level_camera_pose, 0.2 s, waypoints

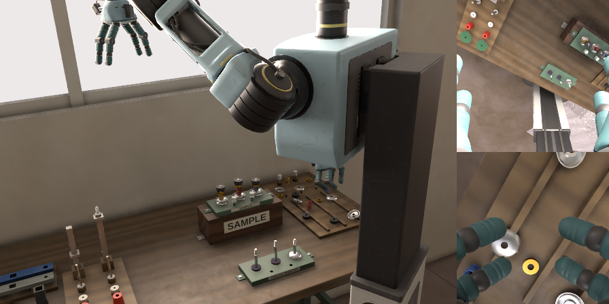R 329 699 1343, 27 94 -20, -57 -1 -82, 35, tips 19 -26 110, 19 26 110, -19 26 110, -19 -25 110. L -273 171 1114, 0 100 0, 60 0 80, 112, tips 19 66 131, 19 -66 131, -19 -66 131, -19 66 131. Base. Camera 777, -2 37 93, 100 5 0
R582675586527594480443499418035t500500500i500500500m500500500r500500500 L432543528500600500560500580112t500500500i500500500m500500500r500500500 B500500500

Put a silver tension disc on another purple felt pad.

R587677592527594479440500420035
